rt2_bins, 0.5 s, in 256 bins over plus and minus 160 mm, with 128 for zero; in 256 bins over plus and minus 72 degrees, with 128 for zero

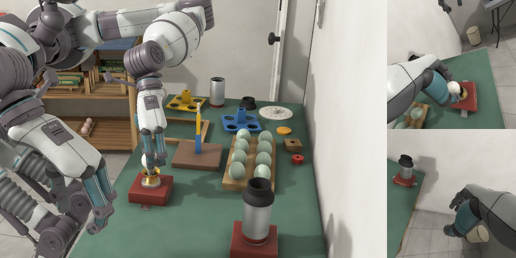R 535 -660 234, 0 0 -100, 94 -34 0, 56, tips 21 20 153, 30 96 155, 6 96 155. L 545 -280 117, 1 1 -100, -47 88 0, 36, tips 26 -27 153, 29 -85 155, 5 -80 154. Camera 812 -1172 660, -15 88 -45, 98 18 1

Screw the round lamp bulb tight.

0 128 128 128 128 128 128 136 128 128 128 128 128 128 128 128 128 127 128 128 128 128 63 215 124 128 128 128 128 128 128 128 128
